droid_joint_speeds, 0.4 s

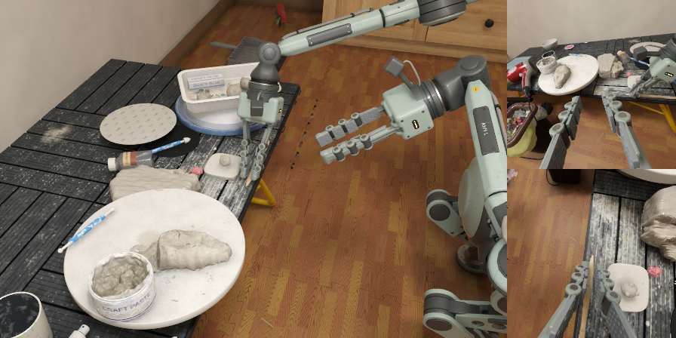R joints 66 -2 -70 22 86 -65 -70, 714 37 322, 4 42 -90, 100 -8 0, 11. L joints 38 32 -71 125 -17 -106 83, 542 129 485, 83 30 -47, 34 -94 0, 37. Torso joints 18. Camera 475 809 972, 23 -75 -63, -96 -28 -1

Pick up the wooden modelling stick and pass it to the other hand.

[0.07, 0.25, -0.21, 0.58, 0.05, 0.01, 0.54, 0.94, 0.00, 0.00, 0.00, 0.00, 0.00, 0.00, 0.00, 0.68, 0.000]
